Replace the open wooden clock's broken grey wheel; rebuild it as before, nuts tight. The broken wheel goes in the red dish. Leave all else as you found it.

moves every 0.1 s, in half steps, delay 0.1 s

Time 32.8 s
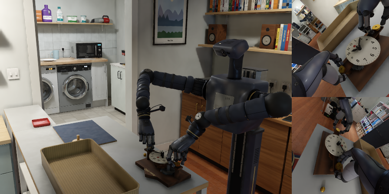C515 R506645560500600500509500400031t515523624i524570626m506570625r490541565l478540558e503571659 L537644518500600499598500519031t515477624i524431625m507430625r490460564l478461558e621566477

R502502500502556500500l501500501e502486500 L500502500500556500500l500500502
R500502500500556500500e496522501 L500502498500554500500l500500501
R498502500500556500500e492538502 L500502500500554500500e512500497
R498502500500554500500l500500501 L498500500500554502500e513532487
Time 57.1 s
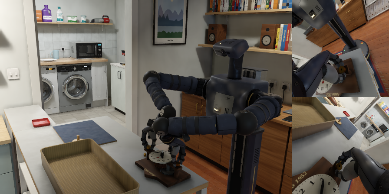C515 R506644559500600500429500570021t515528624i524564625m506564625r490540566l479540559e508571614 L536644518500600500438500422021t515473625i524436625m506436625r490460566l478461560e593587488

Rt500501500i499499500m500499500 Li500505500m500500499
R500502500t501507499i499499499m500498499r500500499l500500499 Lt500495499i499501499m500501499
R500502500500498500500t501512497i499497498m500497498r500500497l500500497 Lt501490498i499502499m500503499r500500498l500500498
R500502500500466500500t501512497i499495499m500496498 L500504498500466500500t501490498m500504499r500500497l501500497
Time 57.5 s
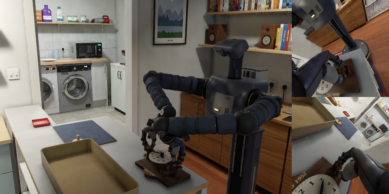C515 R506644559500600500428500570020t515528624i524563625m506563626r490540565l479540559e508570615 L536644518500600500438500422020t515473624i524439625m506437625r490460566l478461559e594587488

R498502502500422500500t501512497i499494499m500494498r500500497l501500498e490474545 L500502500498422502500i499504499m500505498r500500497e560496458
R500502502500398500500r500500497l501501498 L502502502498398502500m499506498r500500497l501499497
R500502500500390500500r500500497l500501498e483474582 L502502500500390502500t501491498i499505499r500500497e591488449
R498502500500390500500t500512497r500500497l500500498 L500502498502388502500t502489497i499505498m500507497r500500497l500500498
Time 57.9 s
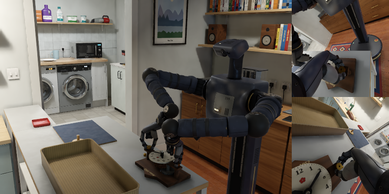C515 R506644559500600500402500518018t516529624i524562626m507562625r490540561l479540555e505566627 L537644518500600498492498400018t514471624i524439625m506437625r490460562l479460556e609586478

R500502502498390500500r500500497l500500498e486490602 L500504498502390502500r500500497l500500498e587470468
R500502502498400500500 L500502500502402502500l500500498
R500502500500416500500t499512497r500501498l500501498 L500502500500416502500t501490498r500499497l500499498e547446491
R500502500500426500500 L500502500500424502500l500499498
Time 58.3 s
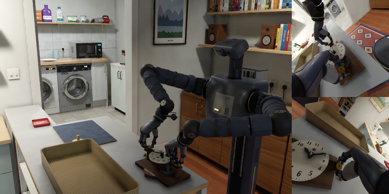C515 R506644559500600500417500444018t516529624i524563626m507562625r491540558l479540553e503565646 L536644518500600499564499423018t515471624i524439625m507437625r490460559l479460553e623578473

R500502500498434500500e504496552 L502502500500434500500e514432509
R498502500498440500500r499501499l500501499e508482535 L502502500500440500500t501493498i499504499m499505498r499499499l500499499
R498504502500444498500 L502502500500444500500m499506498e503470505
R500504502500446498500 L502504500502446500500t501492498i499505499r500498499e507514494
